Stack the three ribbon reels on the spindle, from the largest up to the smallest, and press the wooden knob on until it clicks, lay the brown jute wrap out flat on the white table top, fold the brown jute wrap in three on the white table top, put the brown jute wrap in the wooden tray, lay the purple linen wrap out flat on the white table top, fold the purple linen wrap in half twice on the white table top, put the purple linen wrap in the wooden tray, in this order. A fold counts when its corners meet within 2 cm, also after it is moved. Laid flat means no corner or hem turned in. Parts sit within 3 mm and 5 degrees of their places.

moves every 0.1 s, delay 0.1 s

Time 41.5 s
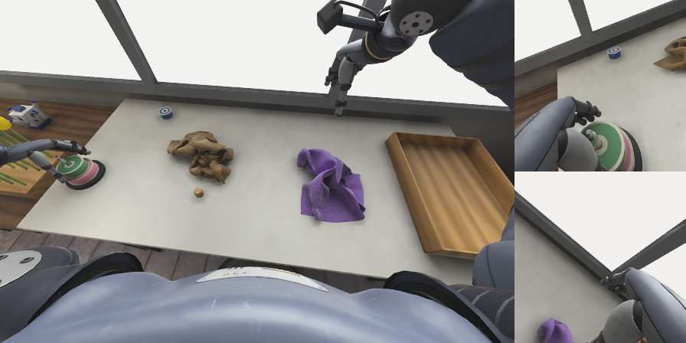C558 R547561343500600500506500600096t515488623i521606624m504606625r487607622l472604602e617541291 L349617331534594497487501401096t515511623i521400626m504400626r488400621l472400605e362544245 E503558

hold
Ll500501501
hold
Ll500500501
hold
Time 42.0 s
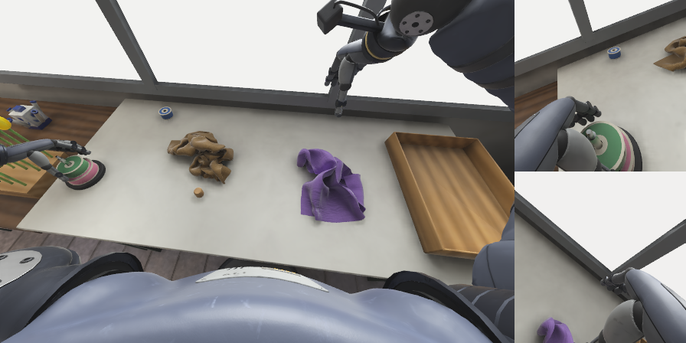C558 R547561343500600500506500600096t515488623i521606624m504606625r487607622l472604602e617541291 L349617331534594497487501401092t515507624i521400626m504400626r488400621l472400605e362544245 E503558

hold
L500483500t500495500i500504500m500504500r500506500l500505502
L500465500
L502455503i500504500m500504500r500506500
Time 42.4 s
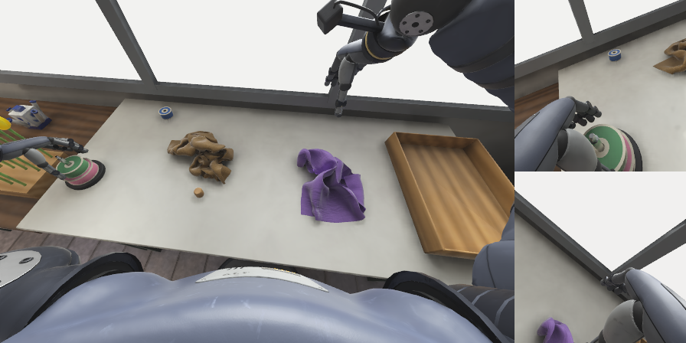C558 R547562343500600500506500600096t515488623i521606624m504606625r487607622l472604602e617541291 L349612331534594497487501401087t515504625i521403626m504402626r488403621l473405607e363543244 E503558

L507454509500499500500t500496500i500503500m500504500r500503500
L514466521500495500500t500496500i500504500m500504500
L522482533500490500500t500497500i500501500m500500499
L527497540499487499500t500487501i500506501m500503500
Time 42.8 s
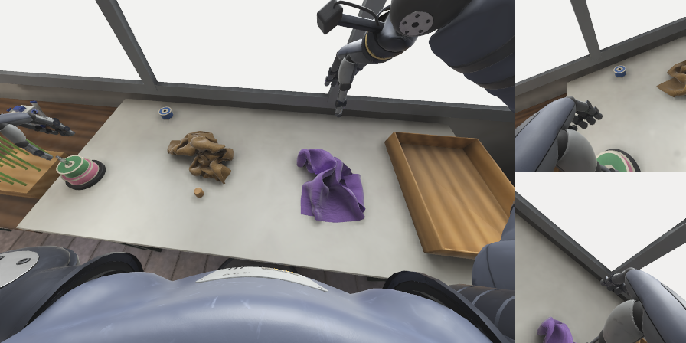C558 R547561343500600500506500600096t515488623i521606624m504606625r487607622l472604602e617541291 L353595338534594499493501400077t515499625i521407626m504407626r488407621l473410609e363540242 E503558

L528505541500487499500t500497500i500501500m500501500
L529509542500487500500t501487500i500507500m500505500
L529510542500487500500t500506499i500498499m500500499
L529511542501487500500m500499500
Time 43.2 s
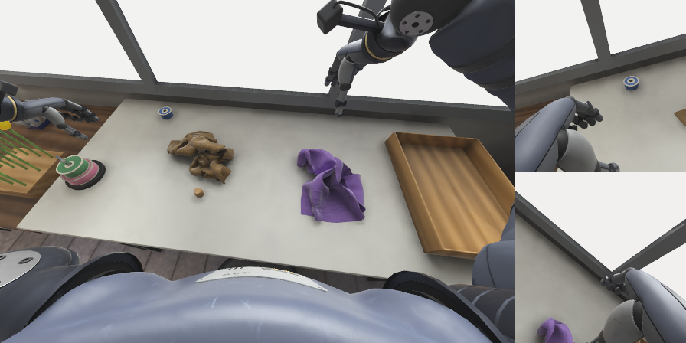C558 R547561343500600500506500600096t515488623i521606624m504606625r487607622l472604602e617541291 L366597356534594504512500401064t515489625i521412626m504410625r488407621l473410609e363547250 E503558

L529511542501487500500m500498500e507521531
L529511542500487500500
L528510542500487500500
L528513541500487500500
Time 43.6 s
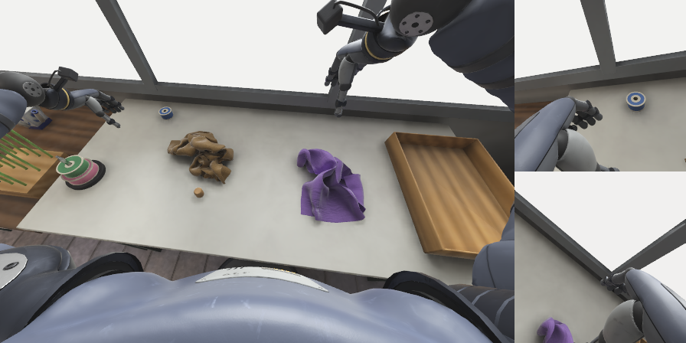C558 R547562343500600500506500600096t515488623i521606624m504606625r487607622l472604602e617541291 L378602375533594511531500405075t515498624i521408625m504408625r488407621l473409609e366557264 E503558

L528512542500488501500
L528511542500488501500
L529511541500487500500
L527511539500488500500
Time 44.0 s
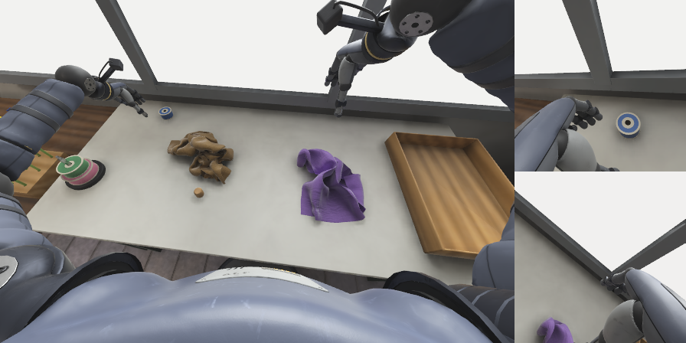C558 R547562343500600500506500600096t515488623i521606624m504606625r487607622l472604602e617541291 L391607394531594517548500412075t515498624i521408625m504408625r488407621l473409609e375566282 E503558

L524510535500489501500
L518508525500492501500
L511505516500495500500
L504502507
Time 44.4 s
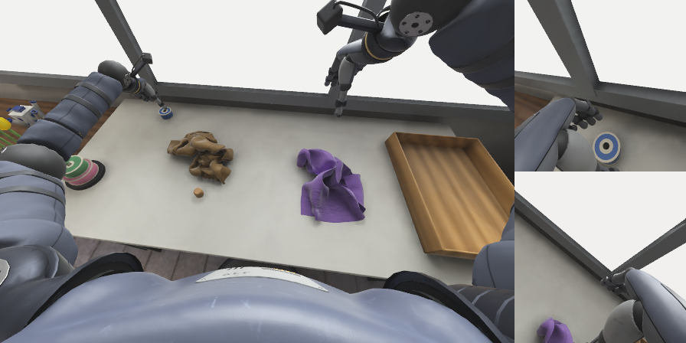C558 R547562343500600500506500600096t515488623i521606624m504606625r487607622l472604602e617541290 L400611407528594520560500420075t515498624i521408625m504408625r488407621l473409609e388570296 E503558

hold
hold
hold
L496512502
L492523503
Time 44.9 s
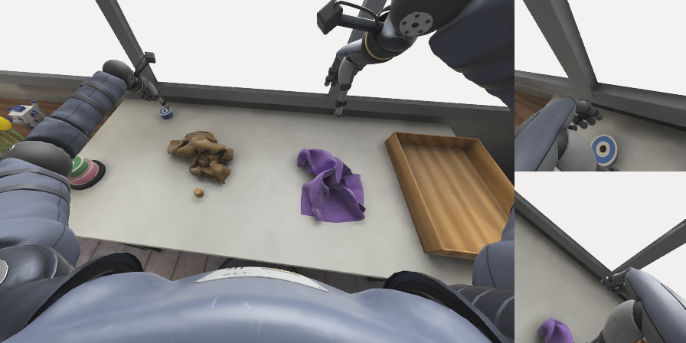C558 R547562343500600500506500600096t515488623i521606624m504606625r487607622l472604602e617541291 L401611408528594521561500421075t515498624i521408625m504408625r488407621l473409609e390570299 E503558

L493526503500500501500e504505501
L496524502
L498521501
L500519500
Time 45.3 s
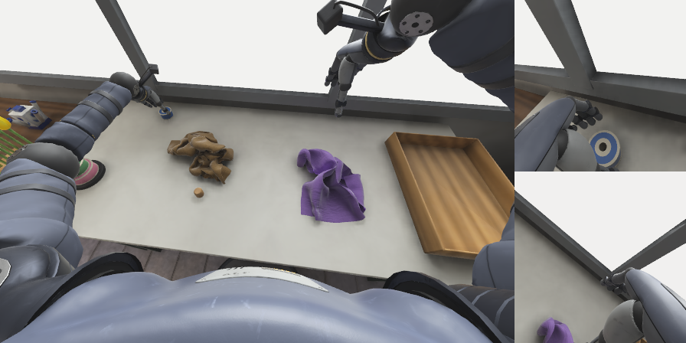C558 R547562343500600500506500600096t515488623i521606624m504606625r487607622l472604602e617541291 L398622410527594521561500421075t515498624i521408625m504408625r488407621l473409609e392573299 E503558

L501511500
hold
hold
Lt500495500i500504500m500504500r500505500l500504501
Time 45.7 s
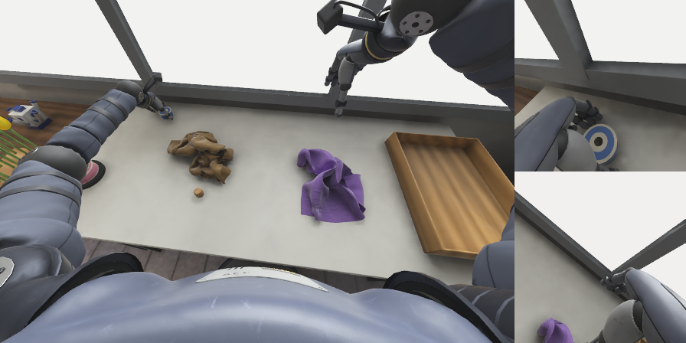C558 R547562343500600500506500600096t515488623i521606624m504606625r487607622l472604602e617541291 L398627410527594521561500421075t515498624i521408625m504408625r488407621l473409609e394575300 E503558

Lt500494500i500505500m500505500r500506500l500505501
Li500505500m500505500l499503500
Lt500495500i500505500m500505500r500505500l499499499
Lt500495500i500505500m500505500r500505500l499497498
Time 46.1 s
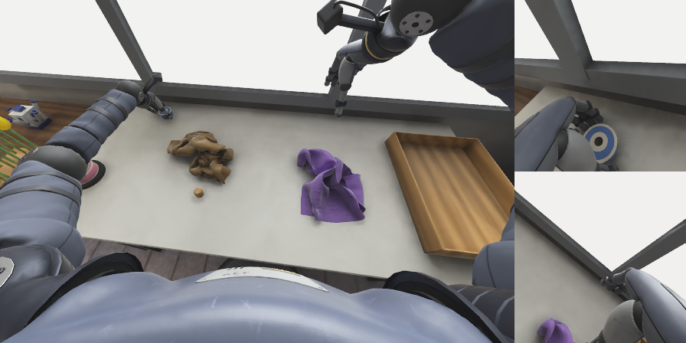C558 R547562343500600500506500600096t515488623i521606624m504606625r487607622l472604602e617541291 L398627410527594521561500421064t515492624i521413625m504413625r488413621l473417611e394575300 E503558

Lt500495500i500505500m500505500r500505500l499497498
Lt500496500i500505500m500505500r500505500l499492498
Lt500496500i500505500m500505500r500505500
Lt500496500i500505500m500505500r500505500
